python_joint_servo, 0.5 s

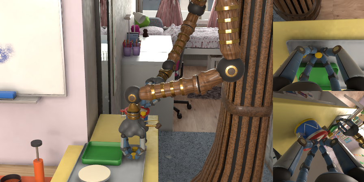R joints -93 -52 23 93 29 10 -2, 384 -120 120, 42 72 -56, 29 48 83, 12, tips 0 -16 179, 16 0 178, 0 15 179, -16 0 178. L joints -19 -16 16 92 4 -77 -40, 396 278 27, 0 -1 -100, -73 68 0, 22, tips 0 21 178, 21 0 178, -1 -21 178, -21 0 178. Torso joints 671. Camera 209 1738 829, 11 -94 -32, -99 -12 0
right.servo_j([-1.630, -0.907, 0.403, 1.628, 0.499, 0.178, -0.040])
right.gripper.move(0.012)
right.move_thumb(0.000, -0.016, 0.179)
right.move_index(0.016, 0.000, 0.178)
right.move_middle(0.000, 0.015, 0.179)
right.move_ring(-0.016, 0.000, 0.178)
left.servo_j([-0.327, -0.279, 0.273, 1.605, 0.067, -1.338, -0.701])
left.gripper.move(0.022)
left.move_thumb(0.000, 0.021, 0.178)
left.move_index(0.021, 0.000, 0.178)
left.move_middle(-0.001, -0.021, 0.178)
left.move_ring(-0.021, 0.000, 0.178)
torso.move(0.671)

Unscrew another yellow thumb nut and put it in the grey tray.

right.servo_j([-1.632, -0.906, 0.403, 1.626, 0.499, 0.179, -0.039])
right.gripper.move(0.016)
right.move_thumb(0.000, -0.021, 0.181)
right.move_middle(0.000, 0.016, 0.178)
right.move_ring(-0.016, 0.000, 0.179)
left.servo_j([-0.327, -0.279, 0.273, 1.603, 0.067, -1.335, -0.700])
left.gripper.move(0.041)
left.move_thumb(0.000, 0.030, 0.178)
left.move_index(0.031, 0.000, 0.178)
left.move_middle(-0.001, -0.031, 0.178)
left.move_ring(-0.031, 0.000, 0.178)
